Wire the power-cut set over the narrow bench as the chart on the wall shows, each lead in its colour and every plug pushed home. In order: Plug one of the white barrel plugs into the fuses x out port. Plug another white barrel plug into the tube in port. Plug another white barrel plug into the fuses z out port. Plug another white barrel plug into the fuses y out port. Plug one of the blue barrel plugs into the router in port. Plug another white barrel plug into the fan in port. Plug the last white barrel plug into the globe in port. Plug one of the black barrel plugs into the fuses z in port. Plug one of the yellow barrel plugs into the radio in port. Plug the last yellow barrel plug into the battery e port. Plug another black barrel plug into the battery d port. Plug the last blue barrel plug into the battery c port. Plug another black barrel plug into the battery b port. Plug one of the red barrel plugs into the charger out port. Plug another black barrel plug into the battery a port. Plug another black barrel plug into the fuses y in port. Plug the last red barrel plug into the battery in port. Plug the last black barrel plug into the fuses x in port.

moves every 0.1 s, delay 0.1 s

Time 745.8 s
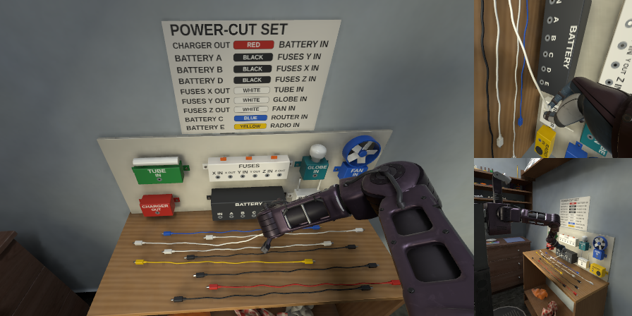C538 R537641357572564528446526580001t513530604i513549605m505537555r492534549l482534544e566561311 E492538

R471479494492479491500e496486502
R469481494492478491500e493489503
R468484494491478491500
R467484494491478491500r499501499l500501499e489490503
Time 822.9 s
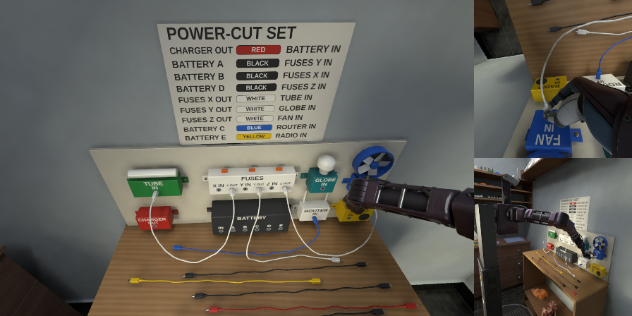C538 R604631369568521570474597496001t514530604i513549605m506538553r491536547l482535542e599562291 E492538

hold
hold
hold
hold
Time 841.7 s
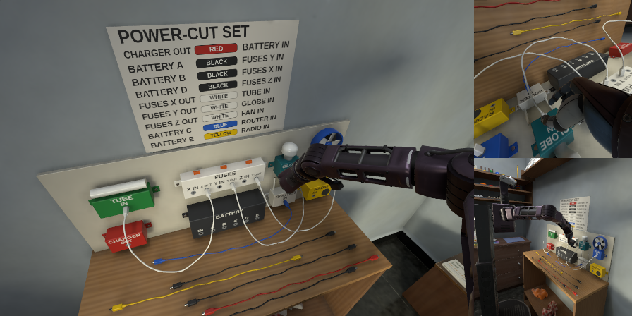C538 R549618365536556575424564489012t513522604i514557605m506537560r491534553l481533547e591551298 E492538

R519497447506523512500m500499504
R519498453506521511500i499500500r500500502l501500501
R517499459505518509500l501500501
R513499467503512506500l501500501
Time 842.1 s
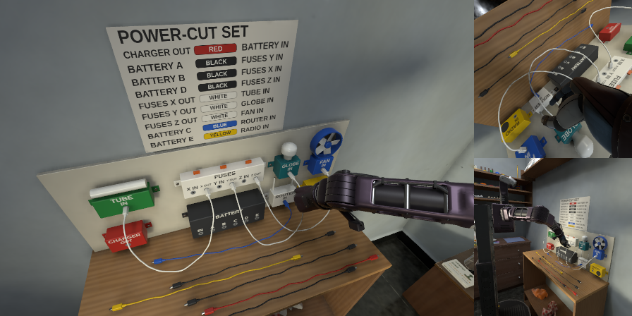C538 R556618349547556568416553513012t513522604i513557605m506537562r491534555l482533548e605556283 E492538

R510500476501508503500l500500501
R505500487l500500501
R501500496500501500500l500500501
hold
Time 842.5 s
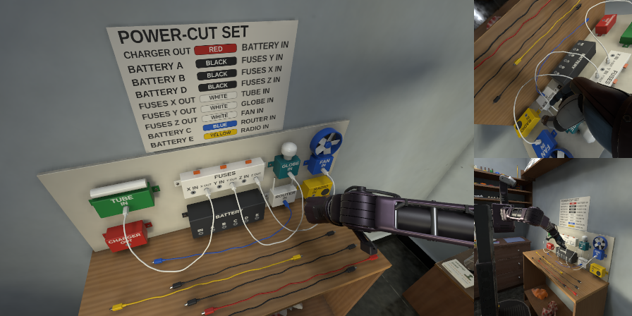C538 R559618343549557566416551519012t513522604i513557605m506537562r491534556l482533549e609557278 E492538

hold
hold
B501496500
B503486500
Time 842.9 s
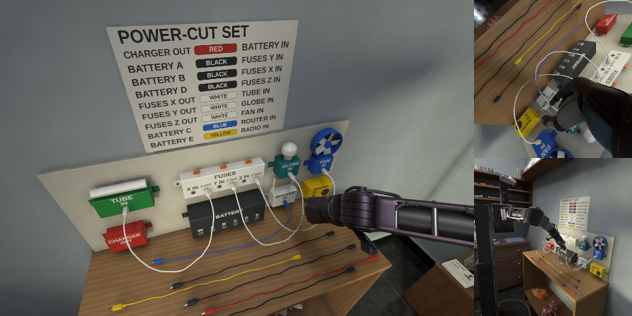C538 R560618343550557566416551519012t513522604i513557605m506537562r491534556l482533549e609557278 E492538

R500500500 B505474500
B507462500
B509454500
B511449501
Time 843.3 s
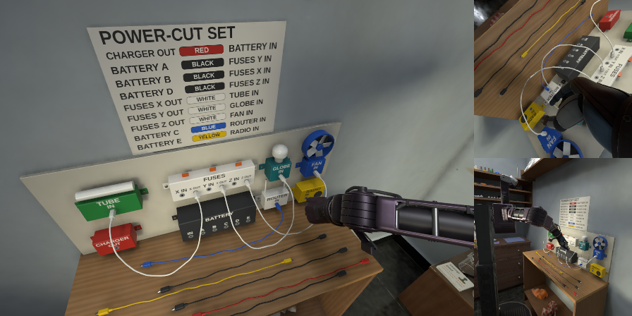C538 R560618343550557566416551519012t513522604i513557605m506537562r491534556l482533549e610557278 E492538

B511449501
B510452500
B508458500
B507466500
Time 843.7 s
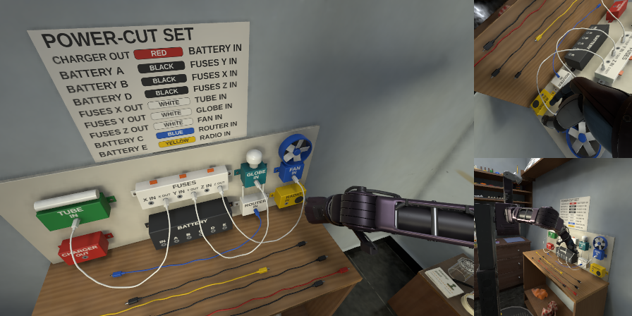C538 R559618343549557566416551519012t513522604i513557605m506537563r491534556l482533549e608557277 E492538

B505478500
B502490500
hold
hold
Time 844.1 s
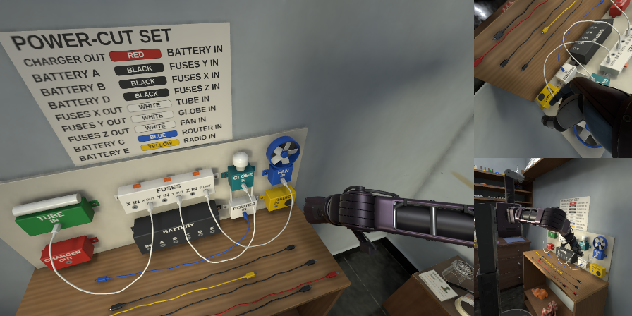C538 R559618343550557566416551519012t513522604i513557605m506537563r491534556l482533549e608557278 E492538

hold
hold
hold
hold
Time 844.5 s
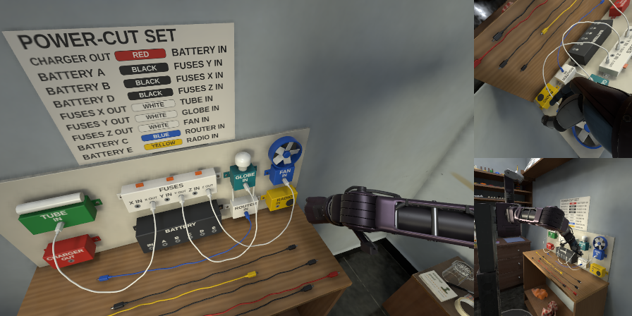C538 R559618343549557566416551519012t513522604i513557605m506537563r491534556l482533549e608557278 E492538

hold
hold
hold
hold
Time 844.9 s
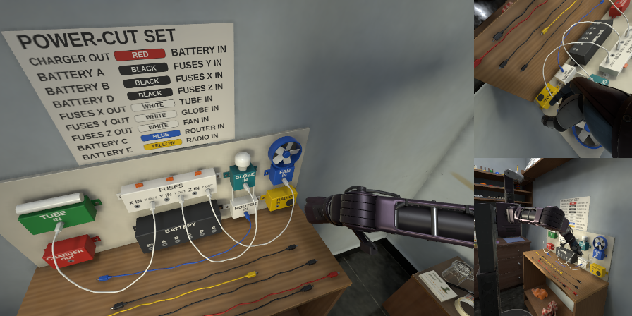C538 R559618343550557566416551519012t513522604i513557605m506537563r491534556l482533549e609557278 E492538

R496512498501502501500
R493525496501505502500
R490536495503511505500
R488540495505518509500
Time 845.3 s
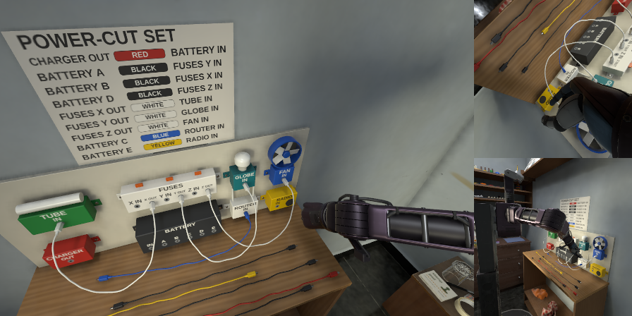C538 R557628342554558562416546530012t513522604i513557605m506537563r491534556l482533549e606561281 E492538

R487540495506522512500
R489538496507524513500
R490535496507524513500
R491533497507524512500e482528512
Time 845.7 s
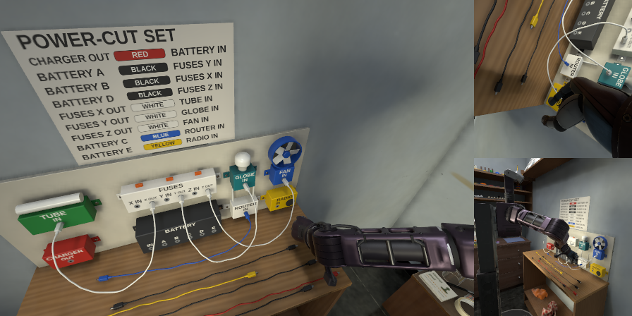C538 R553644340561563548425528559012t513522604i513557605m506537563r491534556l482533549e600573287 E492538

R492532498507524512500e481527511
R493534500507524512500
R494535502506524513500
R494535506506523513500
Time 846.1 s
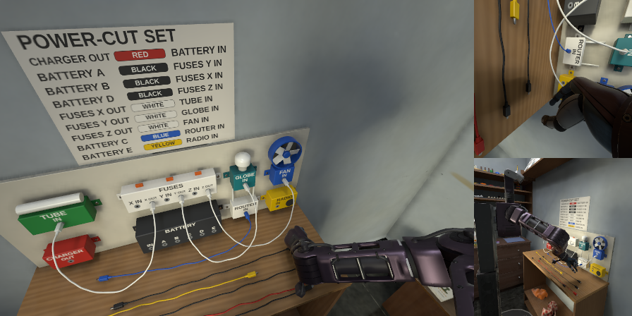C538 R552656339563570534442513581012t513522604i513557605m506537563r491534556l482533549e592584290 E492538

R493533515506522511500
R492528523505519509500
R491518525504512506500
R492510522502505503500e481506510
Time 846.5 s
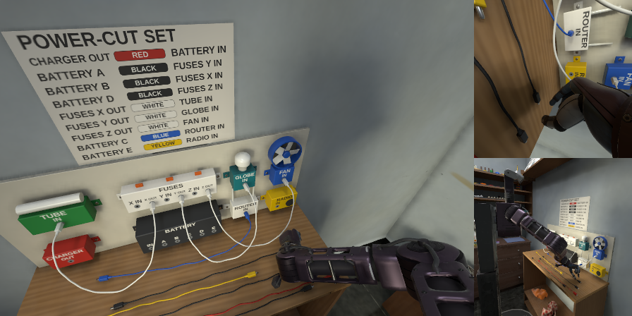C538 R548668348561576522465500594012t513522604i513557605m506537563r491534556l482533549e582594293 E492538

R495504514501501501500
hold
hold
hold
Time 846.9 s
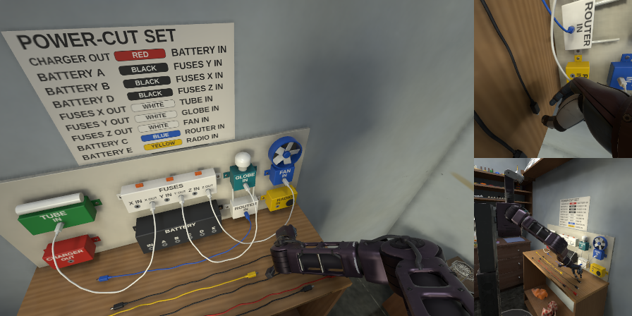C538 R547669350560577522466500594012t513522604i513557605m506537563r491534556l482533549e578595295 E492538

R499499499
hold
hold
R499508499500499500500
R498517499
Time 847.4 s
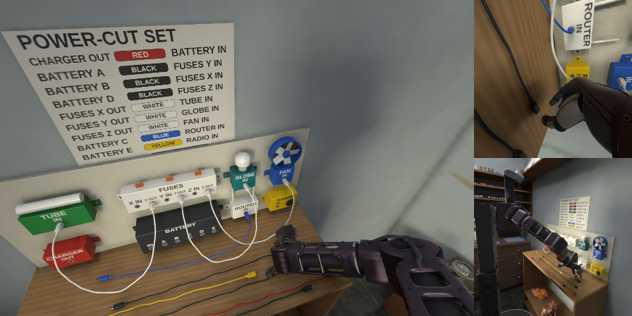C538 R547671350560577523465500594012t513522604i513557605m506537563r491534556l482533549e578595294 E492538

R498518499
R498512499t500504500i500496500
R499507499
R499504499t500504500i500496500
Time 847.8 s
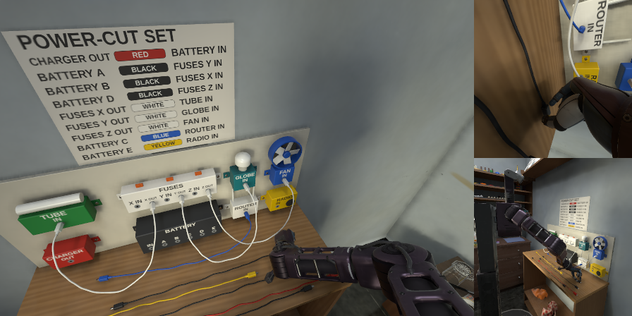C538 R547676350560577523465500594008t513524604i513554605m506537563r491534556l482533549e576598294 E492538

R499502500t500504500i500496500
Ri500496500
Rt500504500i500496500
Rt500504500i501495500
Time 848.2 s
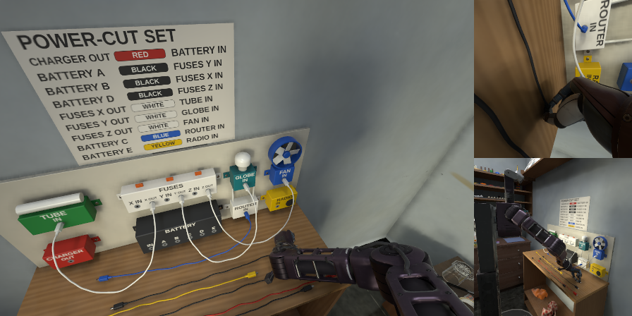C538 R547677350560577523465500594003t513528604i513550605m506537563r491534556l482533549e575599294 E492538

Rt500502499i500497499
R500493497500499500500t501506498i501493497m500500498r500500498l500500499
R501481494500498500500t501511496i502489495m500500497l501500498
R503469486500494500500i502490496r500500497
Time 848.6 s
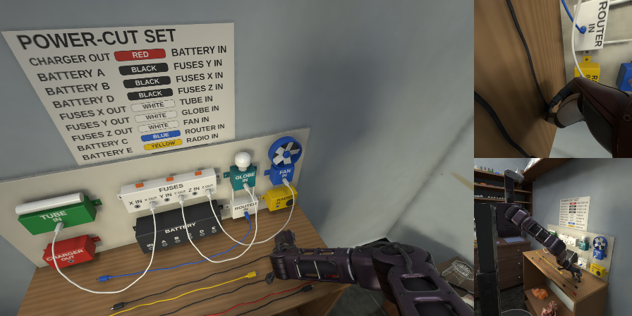C538 R547672349559577524463500593001t513529604i513548605m506537560r491534554l482533548e578597293 E492538

R505461474500490500500t501511496i502490496m500500497l501500498e536474491
R496460467500485499500m500500497r500500498l500500498
R478460466499481500500r500500498
R462464471499477500500m500500497r500500498l500500498
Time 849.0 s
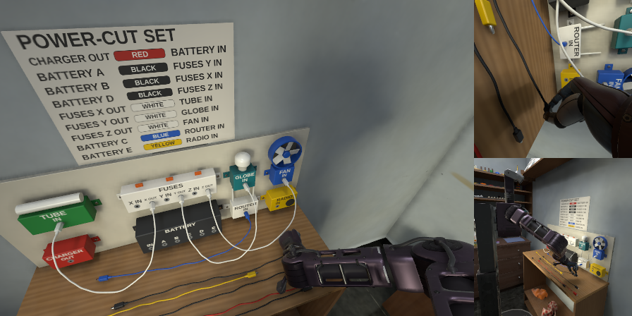C538 R545658339554577535446500584001t513529604i514549605m506537558r491533552l482533546e590588290 E492538

R454467476499475500500
R453470481500475500500m500500497r500500498l500501498e498488508
R453471483500474500500e495487511
R454473483499474500500e494487512
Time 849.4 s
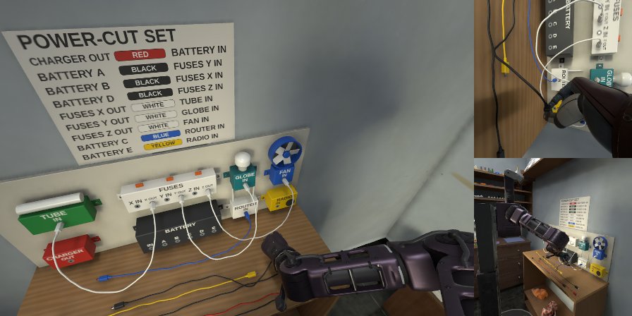C538 R525644330537577552418500557001t513529604i514549605m506537554r492533549l482534544e590583293 E492538

R456473483499474500500m500501498r500501498l500501499e493487512
R456474484499474500500
R456473485500474500500
R456473486500474500500
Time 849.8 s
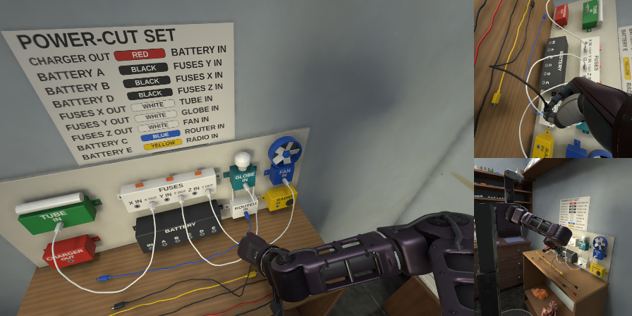C538 R507633323516577561403501525001t513529604i514549605m506538552r492534548l482535543e586578298 E492538

R455473487499474500500
R452474494499474501500e477475521
R450476506499475501500e471469523
R453481521499476500500e469464522
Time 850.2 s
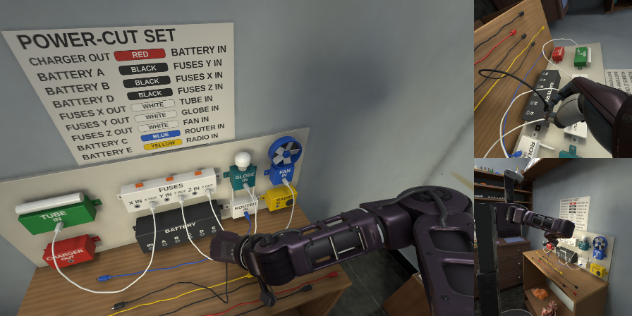C538 R490625322496578563400501494001t513529604i514549605m506538552r492534548l482535543e577569306 E492538

R459488536499478500500e468463519
R470495544499482500500e469465515
R479499545500486501500e469467511
R486501539500490501500e468474509
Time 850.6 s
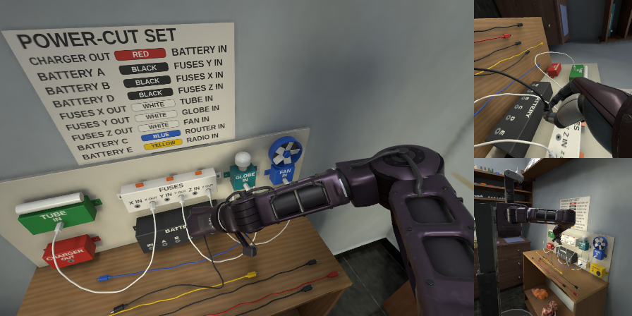C538 R475621339479578559406501466001t513529604i514549605m506538552r492534548l482535543e564554312 E492538

R490502531e473481506
R493500521500498500500
R496501509
hold
